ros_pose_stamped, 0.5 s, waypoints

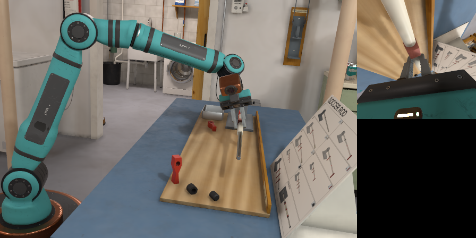R 822 180 908, 29 -48 -82, 95 6 31, 18. Camera 880 -1003 1264, -22 93 -29, 97 25 6
pose: {position: {x: 0.8224, y: 0.1800, z: 0.9085}, orientation: {x: 0.683, y: 0.667, z: -0.067, w: 0.289}}
gripper: {position: 0.0183}

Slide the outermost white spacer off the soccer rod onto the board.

pose: {position: {x: 0.8266, y: 0.1172, z: 0.9081}, orientation: {x: 0.683, y: 0.668, z: -0.067, w: 0.289}}
gripper: {position: 0.0001}
